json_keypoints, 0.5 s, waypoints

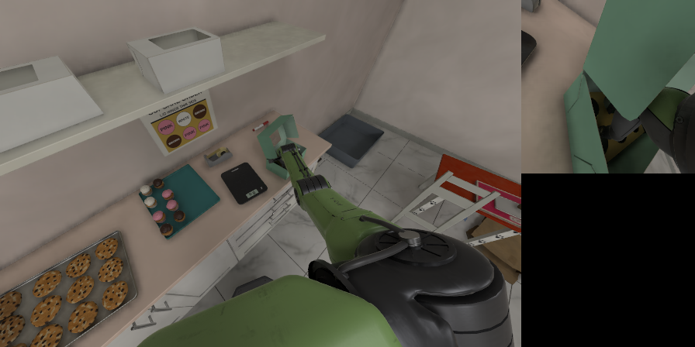R 658 -348 26, -5 -15 -99, 98 -20 -2, 17, tips 15 23 124, 15 66 125, 6 44 68, -10 41 61. Base. Camera 119 -25 766, 56 -20 -80, -34 -94 0
{"arm": {"points": [664.3, -329.8, 144.5, 640.0, -344.1, 26.4, 675.9, -351.3, 25.6], "thumb": [15.0, 23.1, 124.4], "index": [15.2, 65.6, 125.4], "middle": [6.4, 43.7, 68.3], "ring": [-10.3, 41.3, 61.0]}, "base": [0.0, 0.0, 0.000]}

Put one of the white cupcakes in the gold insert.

{"arm": {"points": [653.3, -323.9, 209.0, 614.1, -337.8, 93.1, 667.6, -349.8, 89.5], "thumb": [15.0, 12.1, 124.4], "index": [15.2, 80.9, 125.5], "middle": [6.4, 43.6, 73.6], "ring": [-10.3, 40.3, 65.0]}}
